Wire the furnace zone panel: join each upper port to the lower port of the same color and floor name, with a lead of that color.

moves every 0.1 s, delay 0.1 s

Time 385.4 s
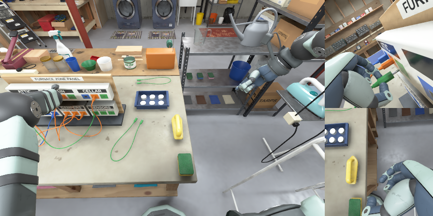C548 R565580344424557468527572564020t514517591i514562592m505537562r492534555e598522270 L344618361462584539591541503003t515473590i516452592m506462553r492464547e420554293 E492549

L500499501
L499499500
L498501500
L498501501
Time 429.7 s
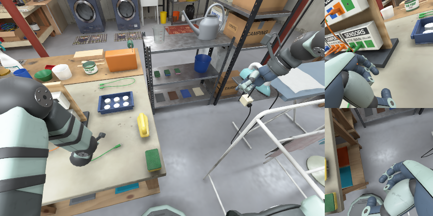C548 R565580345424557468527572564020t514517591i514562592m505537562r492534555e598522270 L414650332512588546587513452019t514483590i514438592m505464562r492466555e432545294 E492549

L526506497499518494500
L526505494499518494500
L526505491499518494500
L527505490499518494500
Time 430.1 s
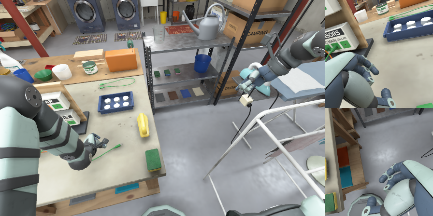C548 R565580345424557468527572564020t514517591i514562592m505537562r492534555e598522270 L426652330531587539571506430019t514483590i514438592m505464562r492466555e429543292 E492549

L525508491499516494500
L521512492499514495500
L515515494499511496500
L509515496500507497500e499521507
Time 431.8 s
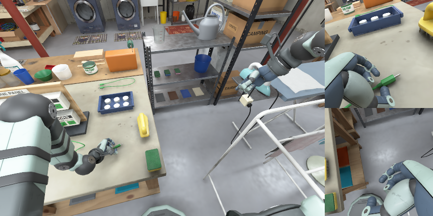C548 R565580345424557468527572564020t514517591i514562592m505537562r492534555e598522270 L439663328548584527550500413014t514480590i514443591m505464562r492466555e426557296 E492549

L500502503
L500502503
L499503502
L499504501
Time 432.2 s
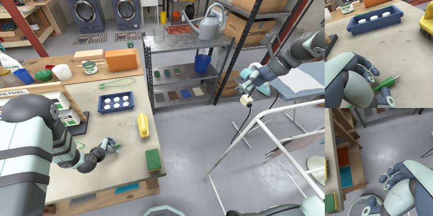C548 R565580345424557468527572564020t514517591i514562592m505537562r492534555e598522270 L439664330548584527550500413015t514480591i514441591m505464562r492466556e426558297 E492549

L499504500
L499504499
L500505498
L500505498
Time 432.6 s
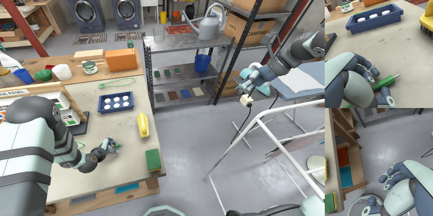C548 R565580345424557468527572564020t514517591i514562592m505537562r492534555e598522270 L439666331548584527550500413015t514480591i514441591m505464562r492466556e426560297 E492549

L499504499
L499503499
hold
hold
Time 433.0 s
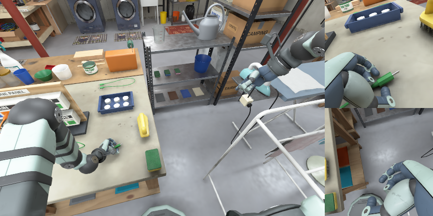C548 R565580345424557468527572564020t514517591i514562592m505537562r492534555e598522271 L439668331548583527550500413015t514480591i514441591m505464562r492466556e426562297 E492549

Lt500498500i500501500
Lt500495500i500505501
hold
Li501505500
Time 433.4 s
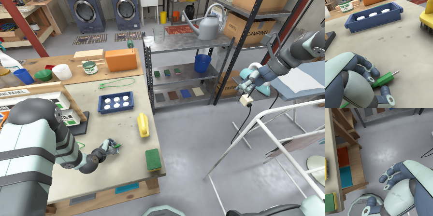C548 R565580345424557468527572564020t514517591i514562592m505537562r492534555e598522271 L439668331548584527550500413011t515478591i514444591m505464562r492466556e426562297 E492549

Lt500498500i501505500
Li501505500
Lt499498500i500505500
Lt499497500i500505500
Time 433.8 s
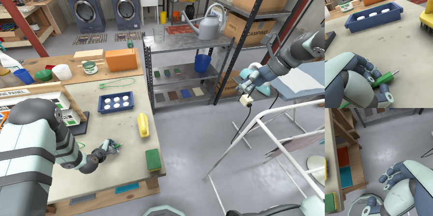C548 R565580345424557468527572564020t514517591i514562592m505537562r492534555e598522271 L439668331548584527550500413005t515475590i515450592m505464562r492466556e426562297 E492549

Li500505500
Lt500499499i500502499r500500499
Lt500494497i501506496m500500498r500500498
Lt501490495i502510494m500500497r500500497
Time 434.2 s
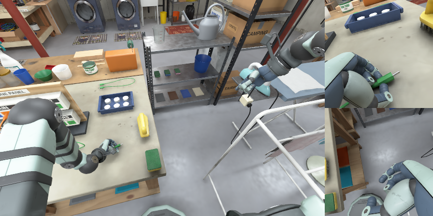C548 R565580345424557468527572564020t514517591i514562592m505537562r492534555e598522271 L439668331548584527550500413004t515474590i515452592m505464562r492466556e426562297 E492549

Lt501490496
Lm500500497r500500498
Lt501491497i502508496r500500498
Lt501490496m500500497r500500498
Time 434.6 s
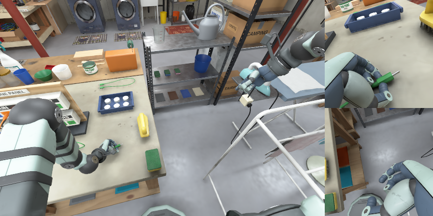C548 R565580345424557468527572564020t514517591i514562592m505537562r492534555e598522270 L439668331548584527550500413002t515473590i516453591m505464559r492466553e426562297 E492549

Li501509495r500500498
Lm500500497r500500498
Lr500500498
L499501499
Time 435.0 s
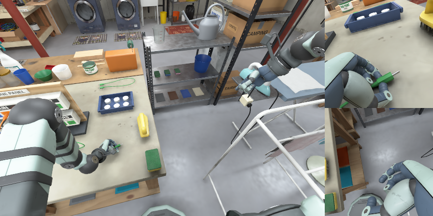C548 R565580345424557468527572564020t514517591i514562592m505537562r492534555e598522270 L439668331548584527550500413002t515473590i516453591m505464555r492466550e426562297 E492549

Lm500499498r500499498
L499498499
L499496499
L499494499t500493497i501507496m500499499r500499499
L500493499t500496499i501504498
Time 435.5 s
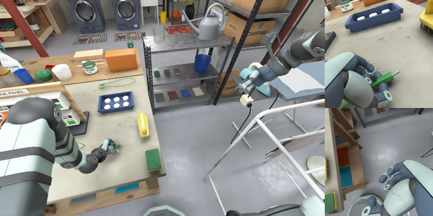C548 R565580345424557468527572564020t514517591i514562592m505537562r492534555e598522270 L439667330548584527550500413002t515473590i515453591m505463553r492465548e426561297 E492549

L500493499
L500494498
L499494498m500501501
L499494499
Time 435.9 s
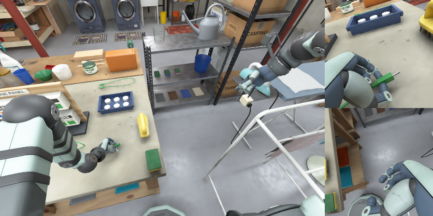C548 R565580345424557468527572564020t514517591i514562592m505537562r492534555e598522270 L439664330548584527550500413003t514473591i516453592m505462553r492464547e426558297 E492549

L499494499
L499494499
L499494499
L499494499
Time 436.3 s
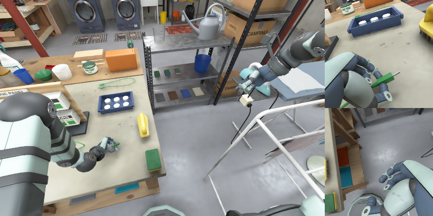C548 R565580345424557468527572564020t514517591i514562592m505537562r492534555e598522270 L439662330548584527550500413003t514473591i516453592m505463553r492464547e426556296 E492549

L499496499
hold
hold
hold
L499493499
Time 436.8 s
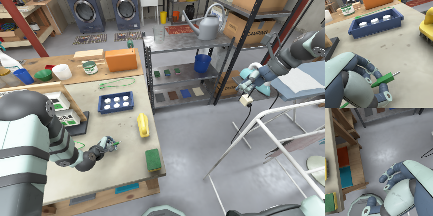C548 R565580345424557468527572564020t514517591i514562592m505537562r492534555e598522270 L439661331548584527550500413003t514473591i516453592m505463553r492464547e426554296 E492549

L498486498500500501500
L494479497500498501500
L488475496500495502500
L478474495501491503500
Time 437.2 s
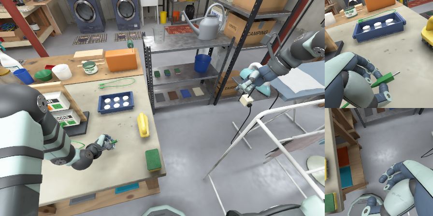C548 R565580345424557468527572564020t514517591i514562592m505537562r492534555e598522270 L437654330546584528552500414003t514473591i516453592m505463553r492464547e427549294 E492549

L470475494501488504500
L463479492501485505500
L459483491502483506500
L458485492502483506500t500495497
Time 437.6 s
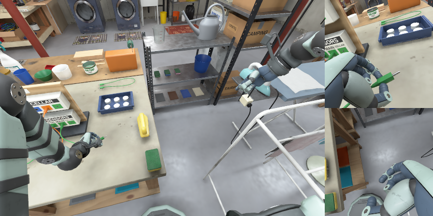C548 R565580345424557468527572564020t514517591i514562592m505537562r492534555e598522271 L423644328534586537567505426003t514473591i516453592m505463553r492464547e427537289 E492549

L457485492501483506500e510489496
L457485491501482506500
L457485491501482507500
L457485492501482507500t501494498i501506498
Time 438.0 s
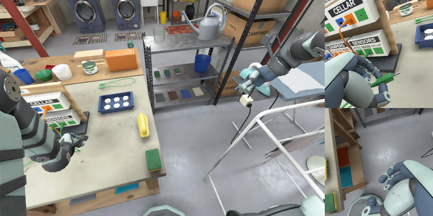C548 R565580345424557468527572564020t514517591i514562592m505537562r492534555e598522271 L404638324515588545584513447003t514473590i516453592m505463553r492464547e430532286 E492549

L457486492502482506500t501493498i501507497m500499499
L458486492502482506500t501492497i501508496
L458486492501482506500t501493497i501507496
L457486492501482506500t501492497
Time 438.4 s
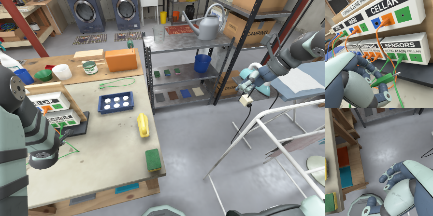C548 R565580345424557468527572564020t514517591i514562592m505537562r492534555e598522271 L384632321494588548593522472003t514473590i516453592m505462553r492464547e433531286 E492549

L457486493501482506500t501495498i501505497
L458486493501483507500t501496498
L458486493501483507500i500504497
L458486493501482506500m500501501
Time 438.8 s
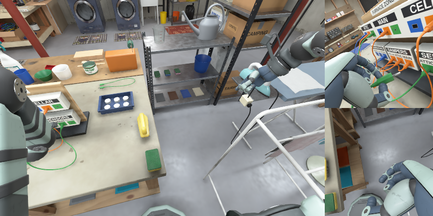C548 R565580345424557468527572564020t514517591i514562592m505537562r492534555e598522271 L365626318473585544595532498003t514473590i516453592m505462553r492464547e432533287 E492549

L459486494501483506500
L462488499501485506500
L467490507501487505500
L475493517501491503500
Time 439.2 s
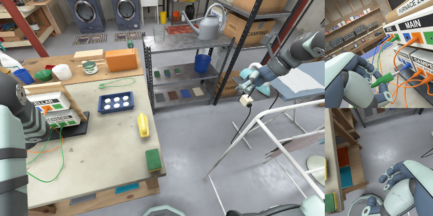C548 R565580345424557468527572564020t514517591i514562592m505537562r492534555e598522271 L347620317455582537589539521003t514473590i515453591m505463553r492464547e428536289 E492549

L482496525501495502500
L488498527
L493499524
L496499516500500500500
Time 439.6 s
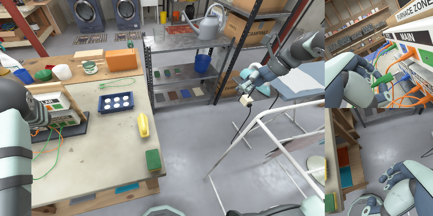C548 R565580345424557468527572564020t514517591i514562592m505537562r492534555e598522270 L339619327451580534587541528003t514473590i515453591m505463553r492464547e426543291 E492549

L498499508
L499499503
hold
hold
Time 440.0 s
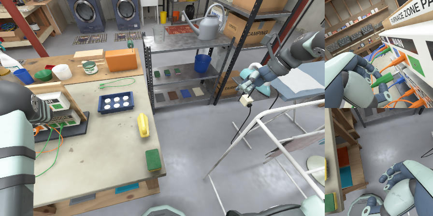C548 R565580344424557468527572564020t514517591i514562592m505537562r492534555e598522270 L339618331451580534587541528003t514473590i515453591m505463553r492464547e425545292 E492549

E502500
E519500
E547499
E577498
E594497
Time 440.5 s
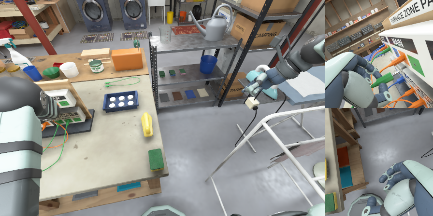C548 R573580339422557474532572562020t514517591i514562592m505537562r492534555e601522263 L346618343454580537589541521003t514473590i515453591m505463553r492464547e430545297 E496549

E591497
E567498
hold
hold
